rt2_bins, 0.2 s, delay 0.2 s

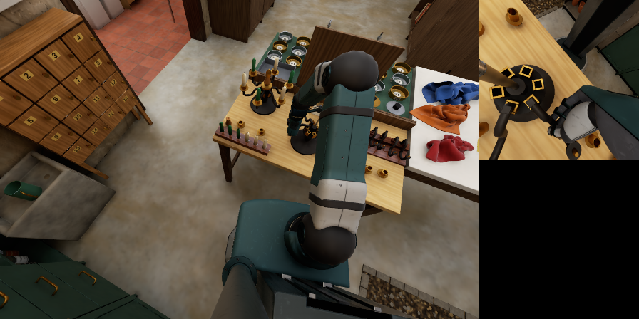R 604 10 93, 63 -10 -77, -76 13 -63, 6, tips 15 34 125, 23 55 125, 6 55 125. Base. Camera 1 184 886, 43 8 -90, 17 -98 0

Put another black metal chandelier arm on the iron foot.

0 128 128 128 128 128 128 243 127 114 132 129 133 130 128 136 132 128 128 128
